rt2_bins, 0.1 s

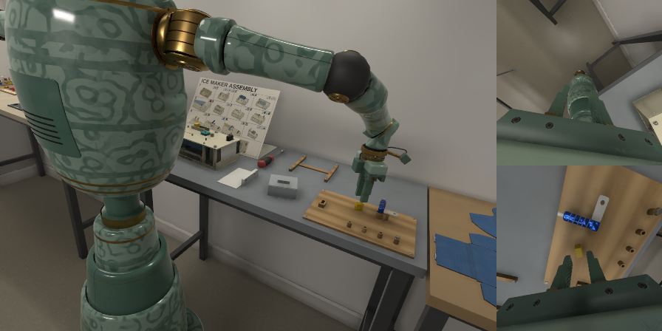R 365 -612 920, -1 0 -100, -86 -52 1, 28. L 254 387 1023, 0 0 -100, 61 -79 0, 38. Base. Camera -461 -666 1332, 80 43 -42, 50 -86 7

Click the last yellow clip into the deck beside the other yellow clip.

0 128 128 128 128 128 128 191 128 128 128 128 128 128 167 128 128 128
